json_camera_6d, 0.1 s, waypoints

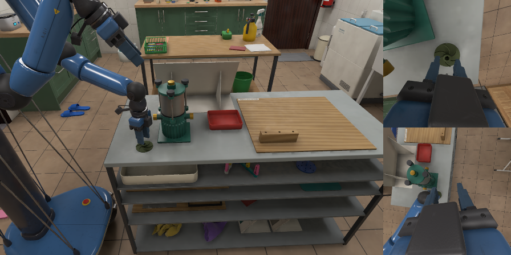R -158 -202 667, 55 56 62, 30 56 -77, 49. L -207 46 1006, 0 80 59, -36 55 -75, 36. Base. Camera 682, -1 -80 -59
{"right": {"position": [-0.158, -0.202, 0.667], "rotation": [0.779, -0.610, -0.145, 0.299, 0.563, -0.770], "gripper": 0.049}, "left": {"position": [-0.207, 0.046, 1.006], "rotation": [0.932, 0.212, -0.294, -0.362, 0.555, -0.749], "gripper": 0.036}, "base": [0.000, 0.000, 0.000]}

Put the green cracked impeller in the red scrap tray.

{"right": {"position": [-0.158, -0.202, 0.667], "rotation": [0.778, -0.611, -0.144, 0.299, 0.563, -0.771], "gripper": 0.049}, "left": {"position": [-0.208, 0.046, 1.006], "rotation": [0.930, 0.210, -0.302, -0.368, 0.553, -0.748], "gripper": 0.036}, "base": [0.000, 0.000, 0.000]}
